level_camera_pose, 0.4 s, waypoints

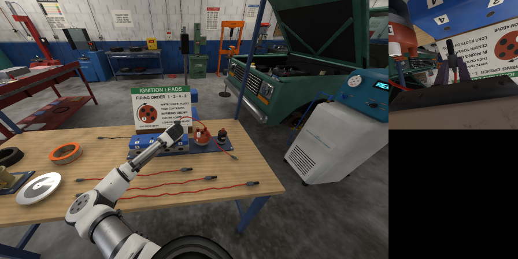R -91 474 632, -2 50 87, -100 0 -2, 20. Base. Camera 655, 0 62 79, 100 0 0
R477618408498550587400500498020 B500500500

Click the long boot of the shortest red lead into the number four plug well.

R477623408498550587400500498000
